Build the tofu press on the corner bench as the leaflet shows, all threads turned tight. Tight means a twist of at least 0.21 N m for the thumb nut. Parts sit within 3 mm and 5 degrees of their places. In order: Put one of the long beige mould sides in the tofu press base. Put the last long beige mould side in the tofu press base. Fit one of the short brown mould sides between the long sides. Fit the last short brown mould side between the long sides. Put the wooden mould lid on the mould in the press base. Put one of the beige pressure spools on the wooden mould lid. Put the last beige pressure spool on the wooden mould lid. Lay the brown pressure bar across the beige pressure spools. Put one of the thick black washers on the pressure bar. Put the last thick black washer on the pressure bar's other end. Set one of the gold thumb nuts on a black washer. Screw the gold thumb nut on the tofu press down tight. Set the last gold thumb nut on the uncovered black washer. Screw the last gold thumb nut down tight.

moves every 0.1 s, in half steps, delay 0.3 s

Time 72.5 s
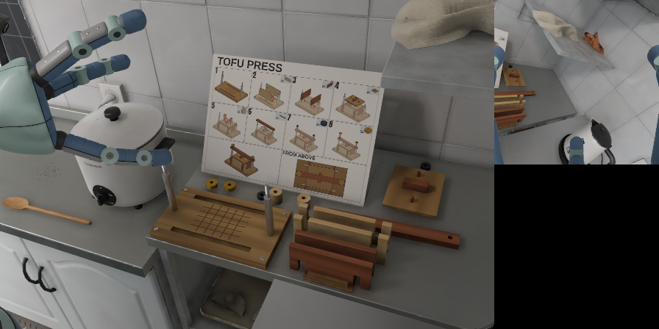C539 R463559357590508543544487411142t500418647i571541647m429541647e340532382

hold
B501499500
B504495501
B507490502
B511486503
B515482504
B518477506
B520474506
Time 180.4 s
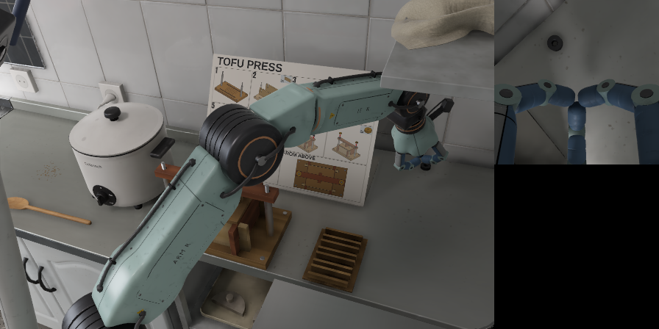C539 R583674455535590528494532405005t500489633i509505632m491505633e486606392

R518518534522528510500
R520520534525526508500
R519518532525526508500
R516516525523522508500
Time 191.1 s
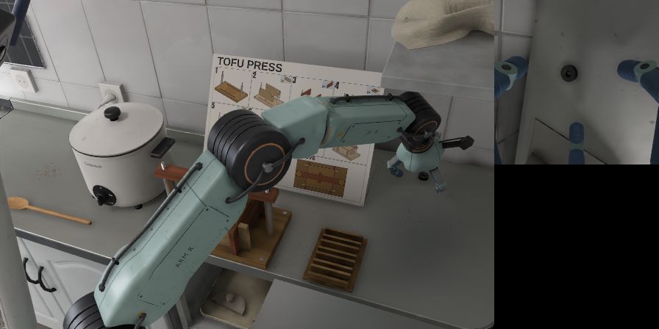C539 R585680453532587538444550434092t500440647i545526647m455526647e489608390

Rt500508500i489494489m511494488
Rt500511493i490495492m510495491
Rt500512491i497498497m505497496
Rt500512488i498499499
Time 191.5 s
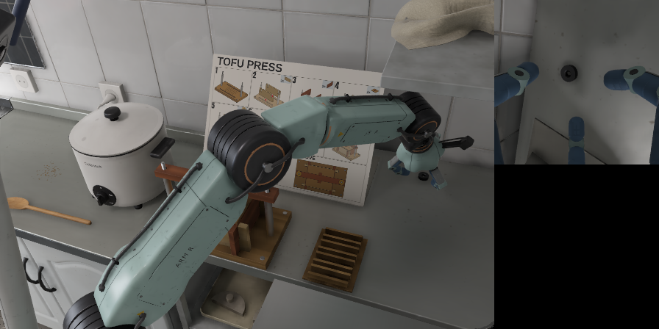C539 R585680453532587538444550434065t500451647i531518638m468518639e489608390

Rt500512492i497498500m503498500
Rt500509495
Rt500502502i497498499m503498499
Rt500498502i494497497m506497497
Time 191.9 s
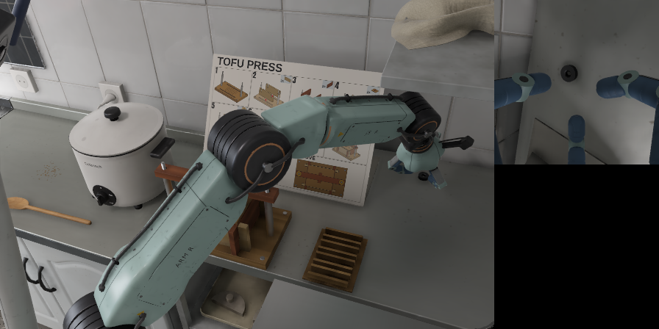C539 R585680453532587538444550434045t500466636i525514633m475514633e489608390

Rt500499499i500500499m500500499
Rt500504497i501501501m499501501
hold
hold
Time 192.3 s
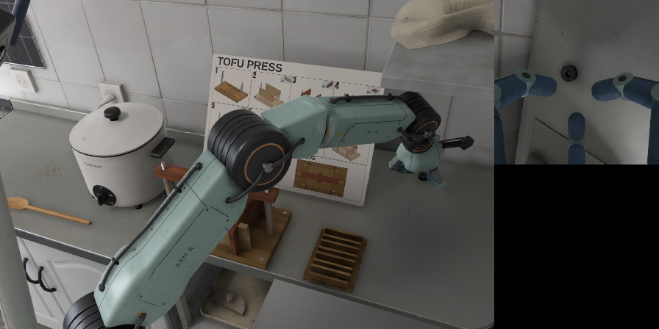C539 R585680453532587538444550434035t500470636i520512631m480512631e489608390

R507516520496502501500
R517530539491502502500
R521538547495500503500
R517532537
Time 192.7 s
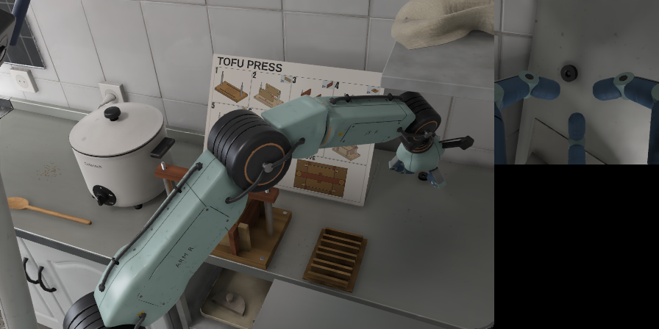C539 R585681454532587538444550434035t500474633i522513633m478513633e489608390

R509518521501500502500
hold
hold
hold
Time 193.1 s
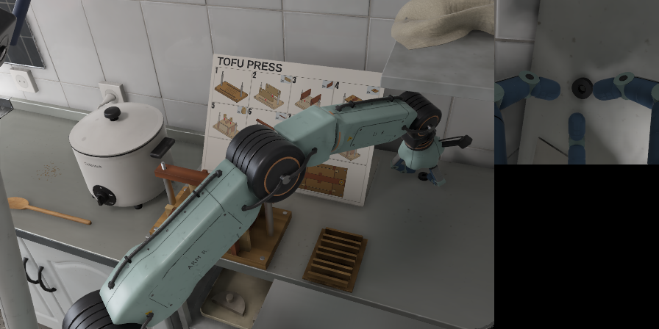C539 R589688462531589535443547433035t500474633i522513633m478513633e495619396

R508510508
R514522516
R511526513502498499500
R505522505
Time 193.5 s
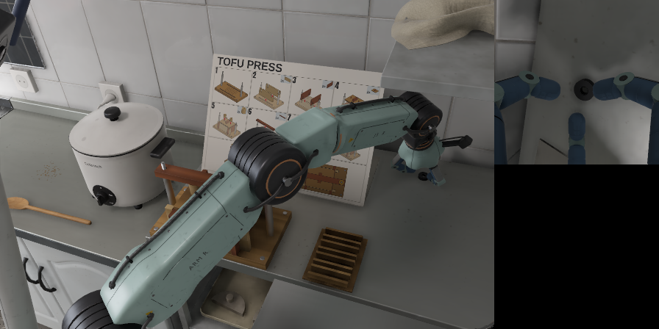C539 R589688463530589535442547433035t500474633i522513633m478513633e496621396

R502510500
R500506500
hold
hold
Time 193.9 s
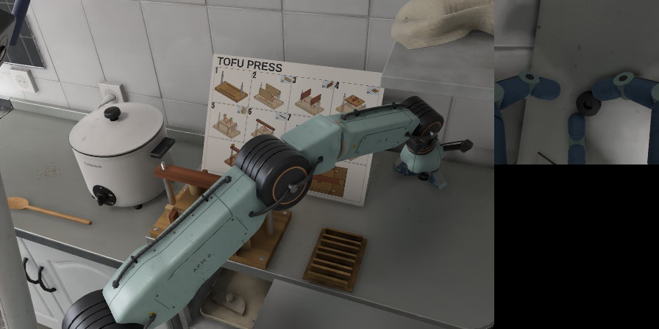C539 R591692465531588536443548433035t500474633i522512632m478513633e498626398

Rt500512500i490495500m510495500
Rt500502499i498499499m503499499
Rt500503498i495498498m505497498
Rt500502497i494497496m506497496
hold
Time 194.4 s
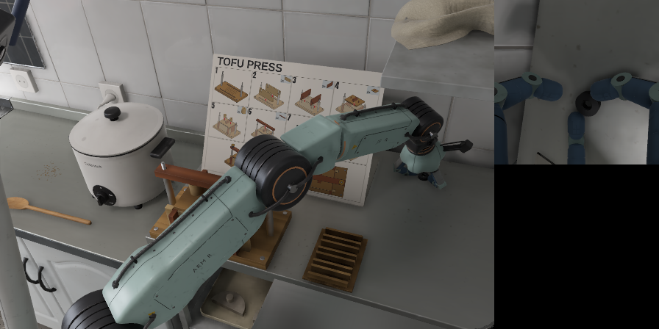C539 R591693465531588536443548433026t500480633i518510632m481510633e498626398

hold
hold
hold
hold
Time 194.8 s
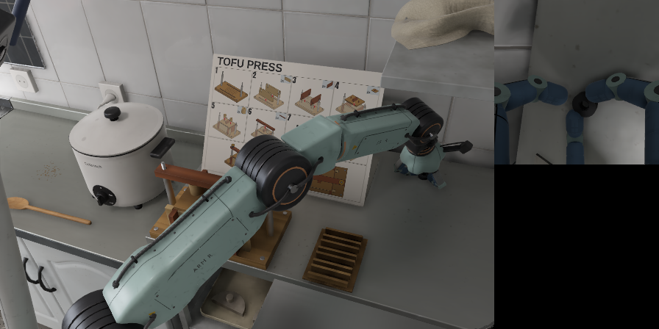C539 R591693465531588536443547433022t500482630i518508631m482508631e498626398

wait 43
R500498500
R500492500
R499476496498500500500
R495458488496500501500
R483448471492498500500
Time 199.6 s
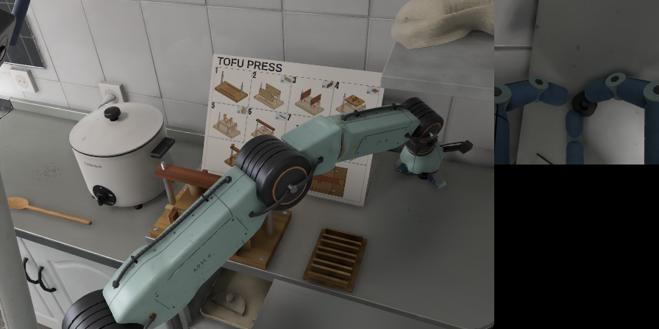C539 R591693465531588536443548433021t500483630i518507631m482508631e498626398

R470444449488496499500
R457442433486496498500
R446448428484496498500
R437454432484496500500
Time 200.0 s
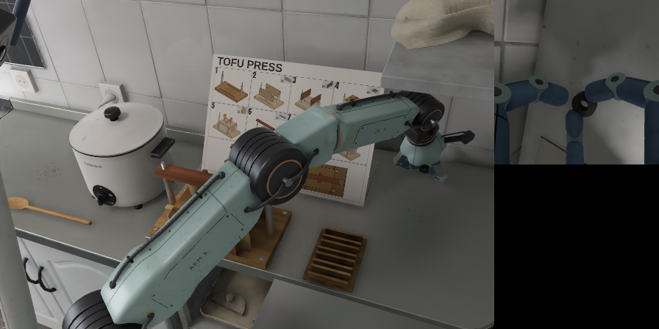C539 R589684460531589533444545430021t500483630i518507631m482508631e496621396

R429456439485494500500
R421458447487494501500
R413462459492494500500
R407466470494494500500
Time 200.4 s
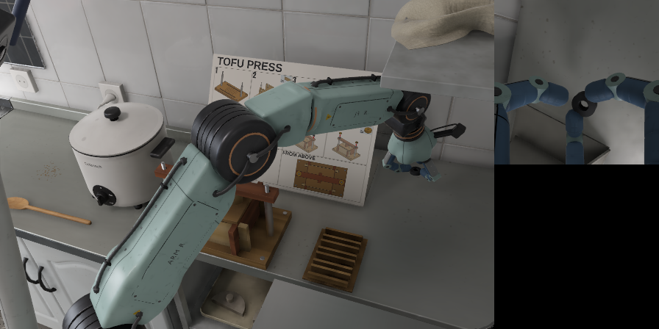C539 R577673445531592524447538424021t500483630i518507631m482508631e484602389

R401468477
R399468483499496504500
R401468485499494504500
R402468487501494504500
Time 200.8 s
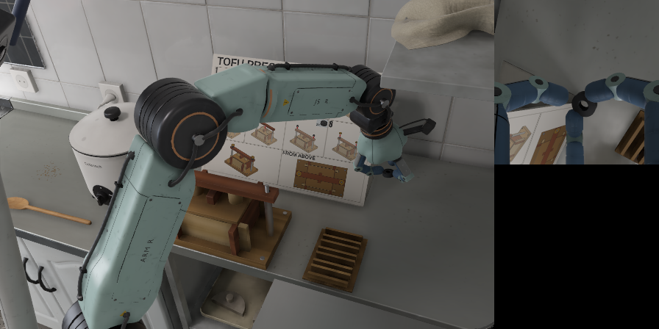C539 R557665437531593521451535420021t500483630i518507631m482508631e467587382

R401468485503494505500
R401468483503494505500
R404468480503494505500
R403468477505492505500
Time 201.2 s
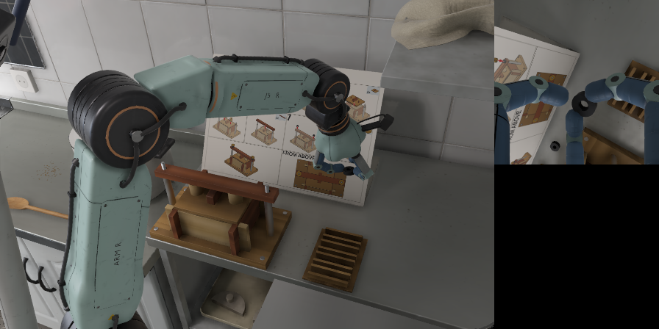C539 R536658433529593523453534419021t500483630i518507631m482508631e450578373

R402472473509492504500
R408480472514492503500
R416488472516492504500
R430494476516494504500
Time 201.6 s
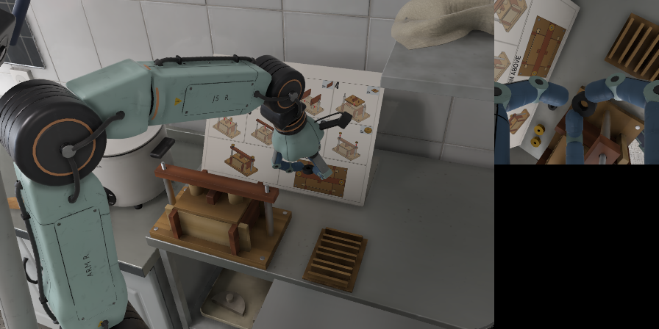C539 R515651428526593527457536418021t500483630i518507631m482508631e434573361

R447498482516494502500
R468500490510496501500
R486500497
R498500500501500502500
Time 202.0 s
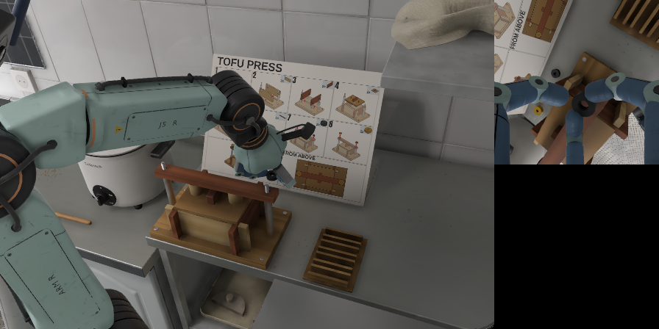C539 R498648423523589539460545420021t500483630i518507631m482508631e417573348

R500500500
hold
hold
hold
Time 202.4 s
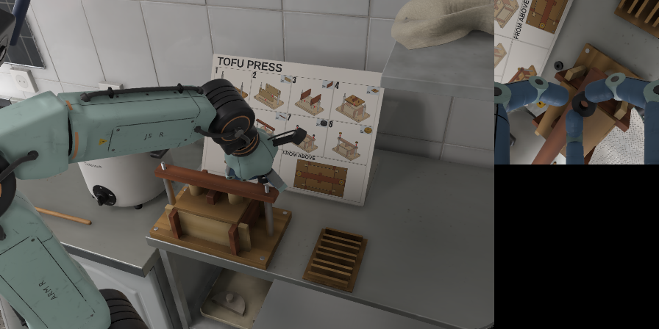C539 R495648422522588543460548422021t500483630i518507631m482508631e413574345

hold
R502502500
R503504503498500500500
R505506505494500500500
R505508505494500500500
R505510503496500499500
R503510503498500500500
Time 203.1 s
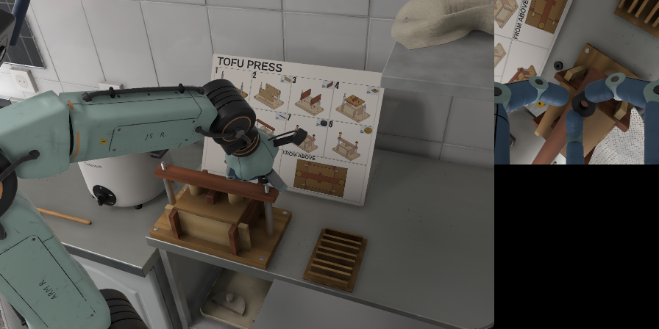C539 R495649422522588542461548421021t500483630i518507631m482508631e413574345

R502512500
R500512500
R500510500
R500508500
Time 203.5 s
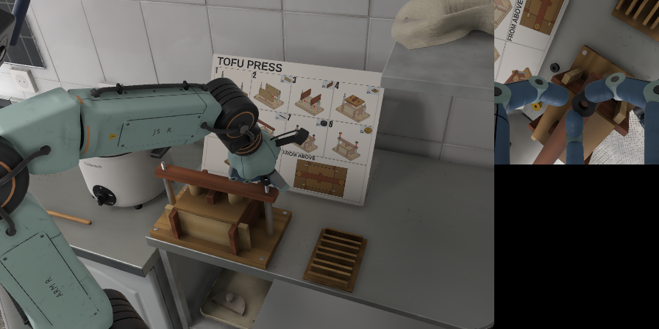C539 R496651423522589539461545420021t500483630i518507631m482508631e416573346

R500510500
R500510500
R500510500
R500510500
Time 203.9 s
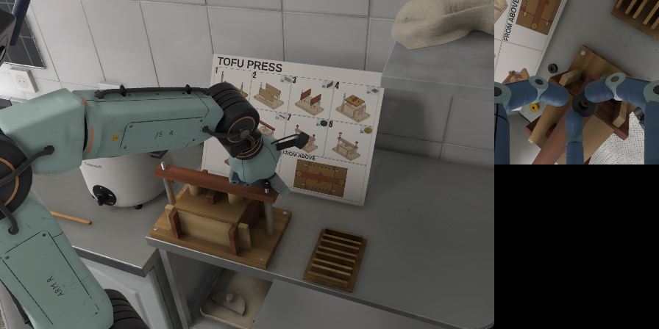C539 R496653423522589539461545420021t500483630i518507631m482508631e417573347

R500510500
R500508500
R500508500
R500508500
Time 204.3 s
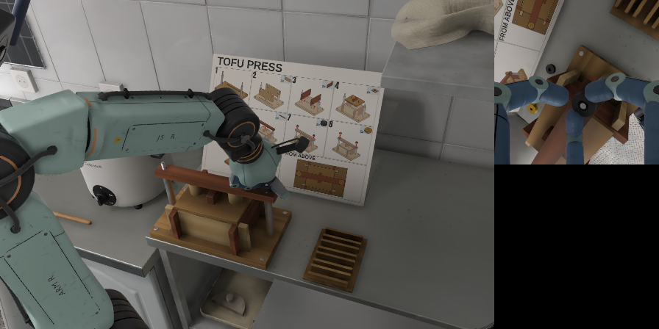C539 R496655423522589539461545420021t500483630i518507631m482508631e417573347

hold
hold
R500500500
hold
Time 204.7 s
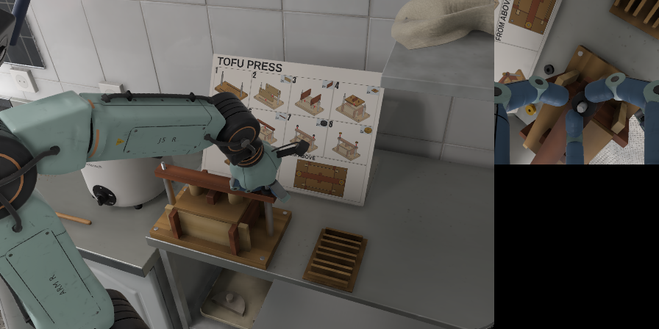C539 R496657423522589539461545420021t500483630i518507631m482508631e418573348

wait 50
Rt500498501i497501499m503501499
Rt500494502i501504500m498504500
Rt500492502i504506501m496506501
Rt500493502i505505502m495506502
Ri505505502m495505502
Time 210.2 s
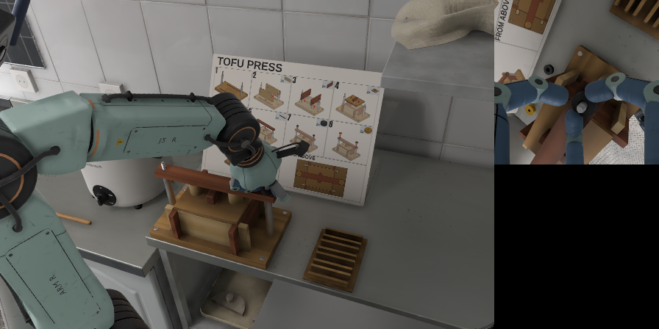C539 R496657423522589539461545420022t500482630i518508631m482507631e418573348

Ri504504502m495505503
hold
R500500500i503503501m496504503
R500490500m496504503
